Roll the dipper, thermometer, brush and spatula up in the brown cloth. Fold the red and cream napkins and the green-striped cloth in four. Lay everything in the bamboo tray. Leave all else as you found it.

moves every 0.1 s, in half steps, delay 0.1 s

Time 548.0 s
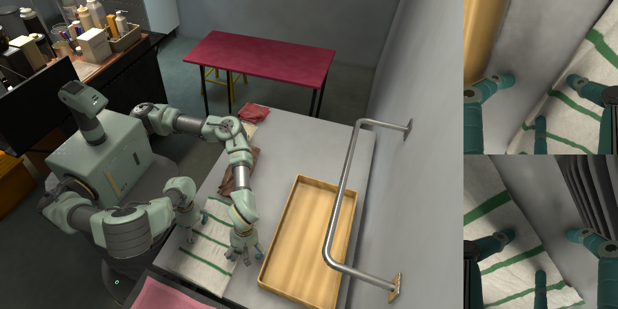C546 R464737392501600500493500600076t500454647i540523647m460523646e447639336 L510737369500600501417501444077t500546646i540477646m460476647e502663437

Rt500505500i495498500m504497500 L496504504t500495500i496502500m504503500
R501504499t500505500i495498500m504497500 Lt500495500i496502500m504503500
Rt500505500 L496504502t500495500m504503500
Rt500505500i495497499m504497500 L496504502t500495500i496502500m504503500
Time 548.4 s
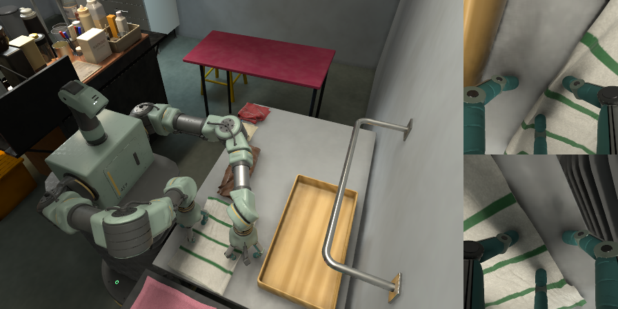C546 R465737391501600500492500600067t500459646i535520647m463522646e447639336 L510737370500600501418500443068t500541646i536479646m463478646e502663438

R500506500t500505500i495497499 L496504502t500495500i496502500
R501504499t500505500m504497501 L494504503t500495500i496502500m504503500
Rt500505500i496498500 Lt500495500i496502500
R501504499t500505500i497498500m503497500 Lt500495500i496502500m503503500
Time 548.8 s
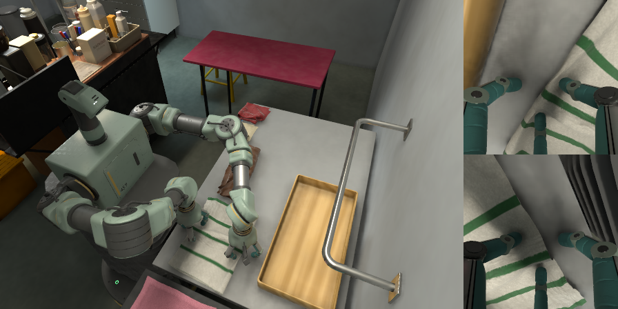C546 R465737391501600500492500600058t500463646i530518646m466520646e447639336 L509737370500600500417500444059t500536646i532481646m466479646e503663438

Rt500505500i497498500m504497500 L497504503t500495500i497502500m503503500
R501506499t500505500i497498500m504497500 L497504503t500495500i497502500
Ri497498500 L496504504t500495500i497502500m503502500
Rt500504500i497498500m503497500 Lt500495500i497502500
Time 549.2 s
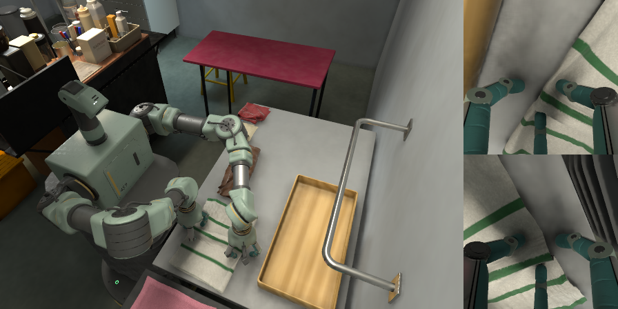C546 R466737391501600500492500600049t500468646i526515646m470518646e447639336 L509737370500600500417500444051t500531646i528484646m469481646e503663439

R500504500t500504500i497498500m503497500 L497504503t500495500i497502500m503502501
Rt500504500i497498500m503497500 L497504503t500496500i497502500
R501506499t500504500i497498500m503498500 L497506503t500495500i497502500m503503500
Rt500504500i497498500m503498500 L497506503t500495500i497502500m503503500
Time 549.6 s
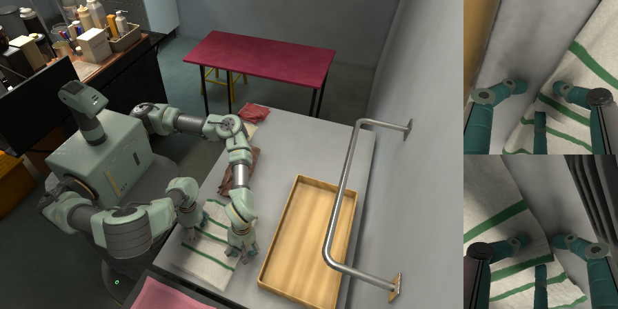C546 R466737391501600500492500600041t500472646i523513646m473516646e447639336 L509737370500600500417500443043t500527647i524486646m471482646e503663439

Rt500504501i497498501m503498501 L497504503t500495500i497502500m503503500
R499504499t500504501i497498501 L497504503t500495500i497502500
R500504500t500501500i496498500m503498500 L497504503t500495500i497502500m503502500
R500506500t500499500i495497500m504497500 L499504504t500495500i497502500
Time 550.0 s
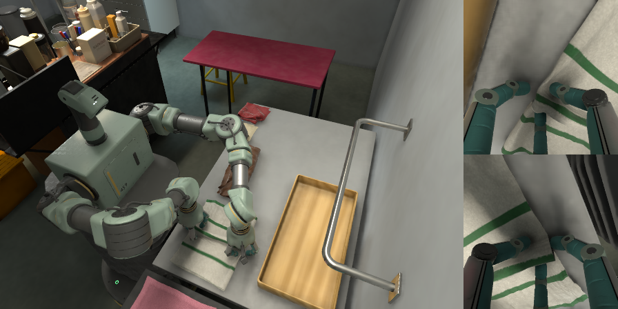C546 R467737390501600500492500600034t500476647i520511647m476514646e447639336 L508737370499600500417500444034t500522646i521488646m475485646e503663439

R500506500i495497500 L499506504t500495500i497502501m503502501
Ri495497500m503498500 L497504506t500495500i497502500
R500506497i495497500m503498501 Lt500496500i496502500m503502501
Ri495497500m503498501 L497506503t500495500i495503500m503503500
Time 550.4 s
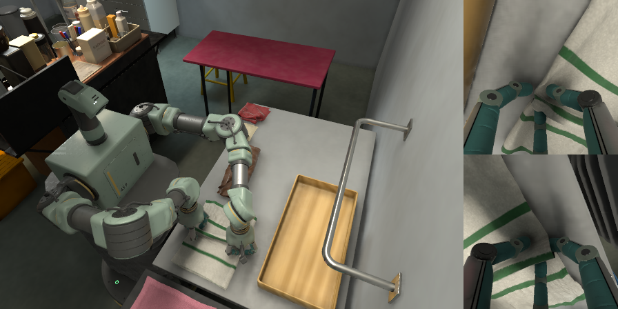C546 R467737391501600500492500600027t500476646i514508647m480512646e447639336 L507737371500600500417500444026t500516647i518490647m478486646e503663439

R501506499i495497500m503498501 L497506503t500495500m503503500
R501506499i495497499m503498500 Lt500495500i496502500m503503500
Ri495497499m504498500 L497504503t500496500i495503500m503503501
R500506497i495497500m503498501 L497504503t500496501i495503500m503502501
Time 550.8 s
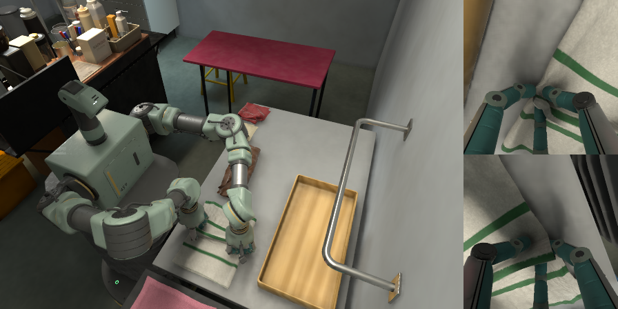C546 R468737390501600500493500600020t500476646i509505647m484510646e447639336 L507737371500600500417500444016t500511646i513492647m481489646e503662440

R500504497i496498500m503498501 L496506504t500496500m503503500
R500506497i495498500m503498501 L496506504t500495500i494503499m504503500
R501506499i494497499m504498500 Lt500500499i494504499m504503500
R501506499i494497499m504498500 L497506506i494504499m504503500
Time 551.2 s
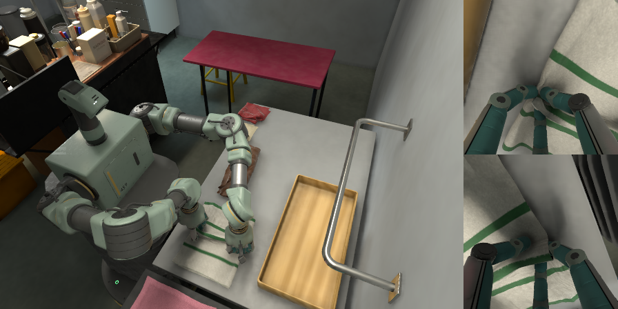C546 R468737390501600500492500600014t500476646i505503647m488507646e447639336 L507737371500600500417500444010t500508647i511493648m484490647e503662440

R503506497m504498500 L497506506i498502498m505503499
Rm504498500 L496506504m505503500
Ri497499499m505498500 Lm505503500
R500506497t500502500i495498498m503500499 L496504502t500499499i495503498m502502499
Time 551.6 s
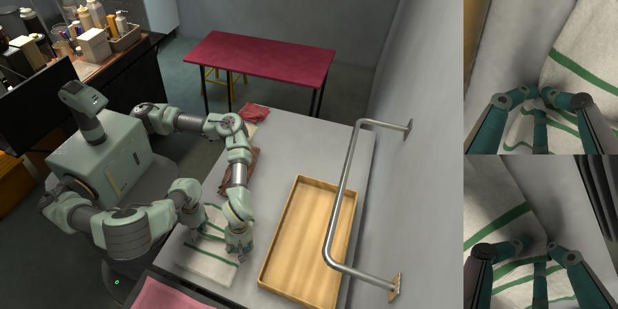C546 R468737390500600500493500600011t500475646i504502648m489505647e447639335 L506737372500600500417500443008t500509646i510494647m488492647e503662440

Rt500505498i490495494m507497496 Lt500495498i491505496m505504497
Rt500508497i486493492m510495494 Lt500493497i487507494m508505495
hold
L497506503
hold
